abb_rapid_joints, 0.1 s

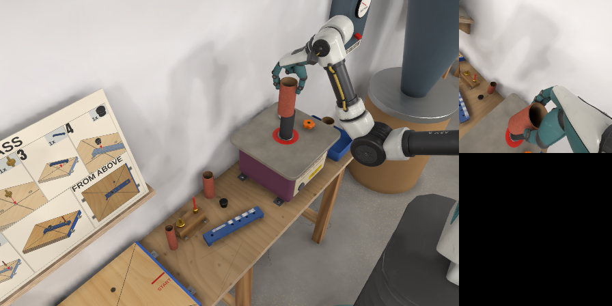R joints 52 1 97 4 -112 -3, 580 -225 452, 1 0 -100, 100 9 1, 45, tips 16 16 124, 24 77 125, 6 76 125, -10 43 56, -22 42 51. Torso joints 453. Base. Camera 175 601 1099, 43 -55 -72, -81 -59 -2
MoveAbsJ [52.0,0.7,97.1,3.9,-111.7,-2.8], vmax, fine, tool0;
g_MoveTo 45.1;
Set_thumb [15.8,16.4,124.1];
Set_index [24.0,76.6,125.3];
Set_middle [5.7,76.2,125.0];
Set_ring [-10.4,43.3,55.7];
Set_little [-21.9,41.8,50.6];
Set_torso [453.2];
Set_base [0.0,0.0,0.0];

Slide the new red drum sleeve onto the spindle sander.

MoveAbsJ [52.2,1.7,96.7,4.9,-111.5,-2.8], vmax, fine, tool0;
g_MoveTo 30.3;
Set_thumb [16.6,39.3,119.1];
Set_index [22.6,65.0,123.4];
Set_middle [5.5,64.6,122.0];
Set_ring [-10.2,42.7,55.7];
Set_little [-21.4,41.7,50.5];
